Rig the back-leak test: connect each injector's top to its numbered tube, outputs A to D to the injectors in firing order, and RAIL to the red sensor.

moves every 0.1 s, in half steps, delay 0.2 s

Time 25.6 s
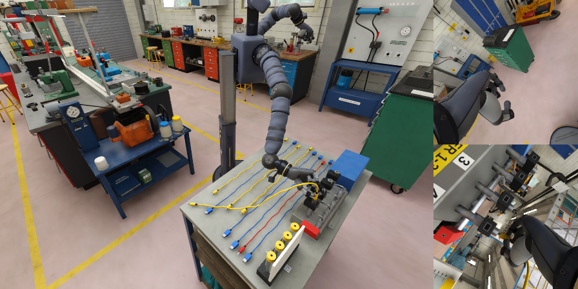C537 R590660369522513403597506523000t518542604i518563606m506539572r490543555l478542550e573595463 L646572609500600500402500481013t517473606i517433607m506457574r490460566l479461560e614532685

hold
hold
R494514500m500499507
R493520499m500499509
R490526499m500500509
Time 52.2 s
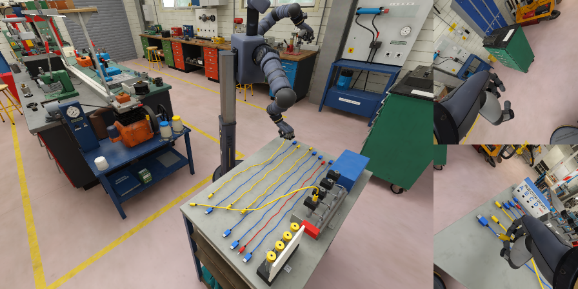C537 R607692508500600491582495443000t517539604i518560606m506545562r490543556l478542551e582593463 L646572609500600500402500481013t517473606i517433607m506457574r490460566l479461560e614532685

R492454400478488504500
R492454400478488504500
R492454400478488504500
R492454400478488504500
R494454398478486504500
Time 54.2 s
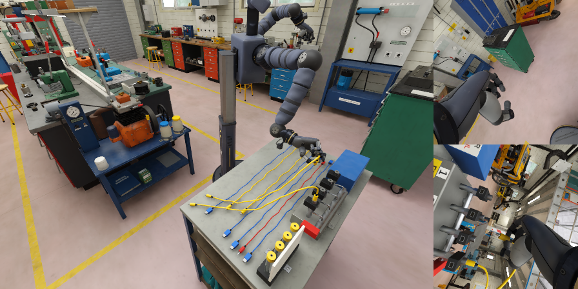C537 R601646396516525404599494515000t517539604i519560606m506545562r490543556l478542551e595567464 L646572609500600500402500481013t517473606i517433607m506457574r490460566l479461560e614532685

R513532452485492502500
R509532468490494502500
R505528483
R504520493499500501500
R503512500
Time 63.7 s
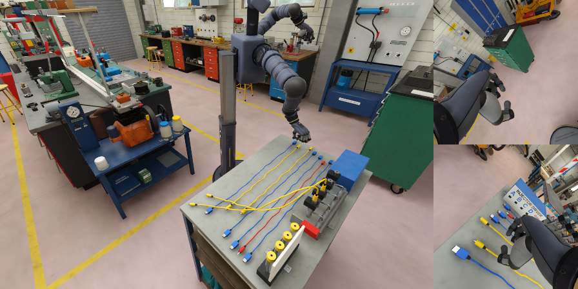C537 R626692502499600499573500432013t517527606i517567608m506543574r490540566l479539559e587589463 L646572609500600500402500481013t517473606i517433607m506457574r490460566l479461560e614532685

R502532513511506496500
R500522503507504498500
R500512500
hold
hold
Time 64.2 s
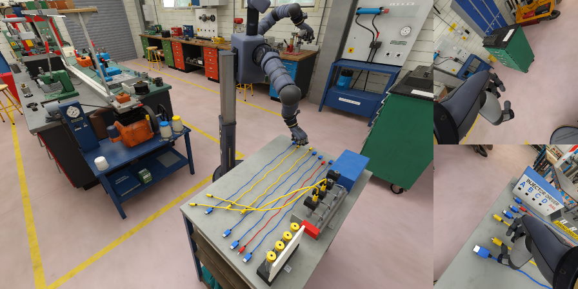C537 R627700508503599512568507427013t517527606i517567608m506543574r490540566l479539559e583599465 L646572609500600500402500481013t517473606i517433607m506457574r490460566l479461560e614532685

hold
R499506499500494500500
R499514499499490499500
R500522500497486497500
R499530501497484497500
R500532500497488497500
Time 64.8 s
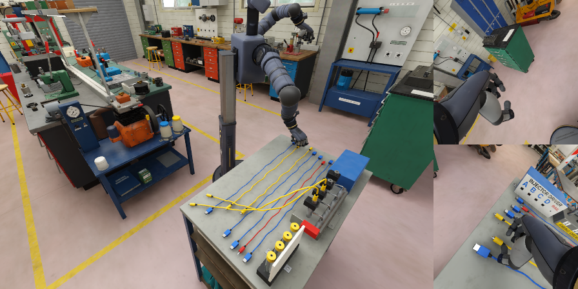C537 R627702508503599512572506431013t517527606i517567608m506543574r490540566l479539559e583599465 L646572609500600500402500481013t517473606i517433607m506457574r490460566l479461560e614532685

R500530500499492499500
R500522500
R500514500
R500508500
Rt500499500
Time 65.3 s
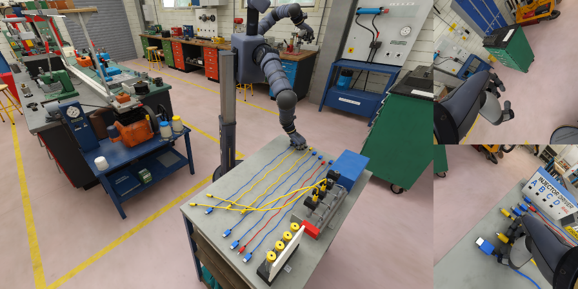C537 R627710508504599510578504437013t517527606i517567607m506543574r490540566l479539559e581605467 L646572609500600500402500481013t517473606i517433607m506457574r490460566l479461560e614532685

R499504501
hold
Rt501504500i500497501
Ri500496501
Rt500504500
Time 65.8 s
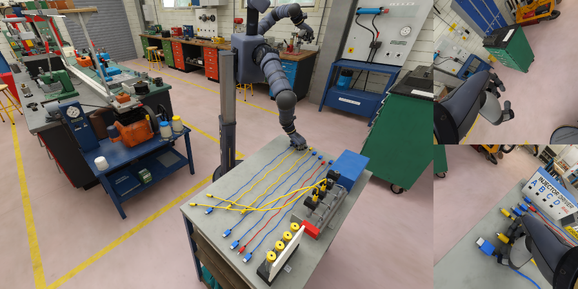C537 R627710507504599510578503437012t517527606i518566607m506543574r490540566l479539559e581605467 L646572609500600500402500481013t517473606i517433607m506457574r490460566l479461560e614532685

Rt500503500i500496501
Ri500496501
Rt500502500i500496501
Rt500503500i500496501
Rt500503500i500501501
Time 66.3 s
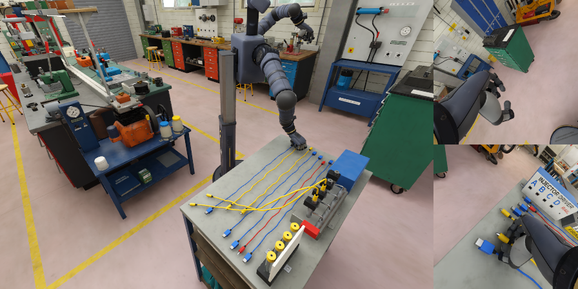C537 R628710508504599510578503437005t517532606i518560607m506543574r490540566l479539559e581605467 L646572609500600500402500481013t517473606i517433607m506457574r490460566l479461560e614532685

Rt501512494i502489494m500500499r500500499l500500499
Rt503524485i505478485m500500497r500500497l500500497
Rt505531475i507472476m500500497
Rt506530477i507473478m500500497r500500497l501500497
Rm500500497r500500497l501501498
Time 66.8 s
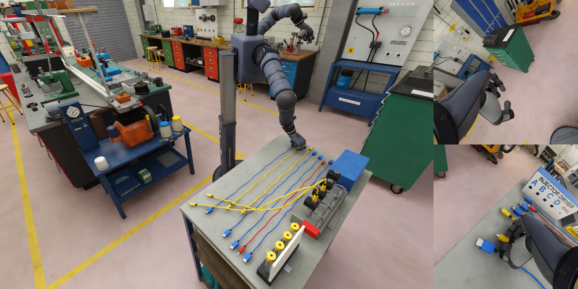C537 R627710508504599510578503437000t517536605i519557606m506543571r490540563l479540557e581606467 L646572609500600500402500481013t517473606i517433607m506457574r490460566l479461560e614532685

Ri507472478m500500497l501501498
Rm500500497r500500497l500500498
hold
Rm500500497r500501497l500500498
R500498500
R500490500499500501500
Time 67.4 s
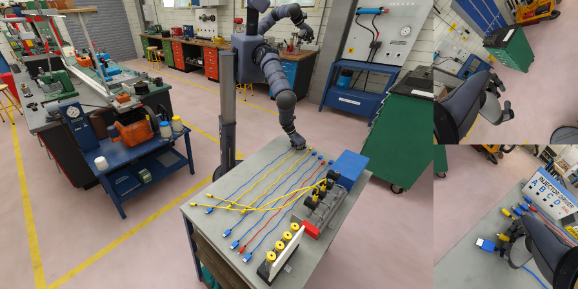C537 R627710508504599510578503437000t517538604i519559606m507543567r490540559l479540554e581606467 L646572609500600500402500481013t517473606i517433607m506457574r490460566l479461560e614532685

R500478497496498502500t505528477i507470477m500501498r499501499l500501499
R500464494490496502500
R496450483487494502500
R494440468483492504500m500501499r500501499l500501499
R488436450479490506500
